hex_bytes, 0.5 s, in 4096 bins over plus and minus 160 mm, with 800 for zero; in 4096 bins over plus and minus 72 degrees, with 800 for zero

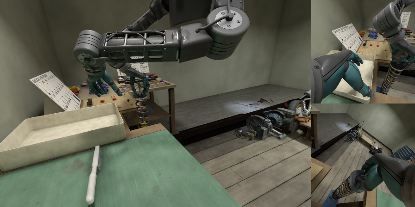R -100 211 775, 0 100 -1, 96 0 27, 31, tips 15 24 125, 23 70 125, 7 70 125, -10 40 66. L -193 150 578, 30 87 39, 79 0 -61, 91, tips 15 6 124, 21 -99 125, 4 -100 125, -13 -99 121. Base. Camera 1182, -2 35 94, 100 7 0

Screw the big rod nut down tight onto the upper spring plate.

80A7FA7FE7FC8095F7CCD8038658008007C78048027AE8018008008008008008008008008000E5800800800800800800800800800800800800800800800
